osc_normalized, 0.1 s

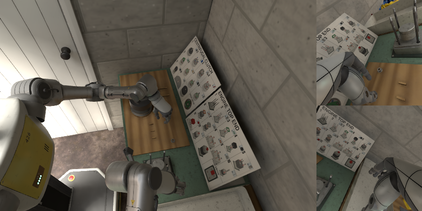R 553 -97 311, 0 0 -100, 100 0 0, 104, tips 9 -10 133, 25 112 135, 7 113 135, -11 113 131. L 590 289 115, 0 -2 -100, -79 62 -1, 18, tips 14 -25 134, 17 -72 135, 7 -47 80, -11 -44 71. Base. Camera 511 -262 1041, 6 57 -82, 100 -7 2

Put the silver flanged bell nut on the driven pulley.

[0.000, 0.000, 0.000, 0.000, 0.000, 0.000, -1.00, 0.000, 0.000, 0.000, 0.000, 0.000, 0.000, 0.000, 0.000, 0.000, 0.000, 0.000, 0.000, 0.060, -0.077, -0.033, 0.008, -0.005, -0.034, 0.82, 0.002, -0.041, -0.012, 0.003, 0.043, -0.013, 0.000, 0.001, -0.012, 0.000, 0.000, -0.006, 0.000, 0.000, 0.000]
